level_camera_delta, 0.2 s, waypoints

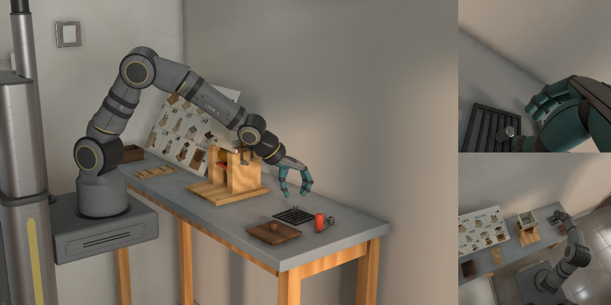R 169 538 1467, 7 100 1, 98 -7 19, 30, tips 12 18 105, 20 60 105, 5 61 105. Base. Camera 610, 0 28 96, 100 1 0

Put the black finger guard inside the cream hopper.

R500506501t500500500i500500500m500500500 B500500500
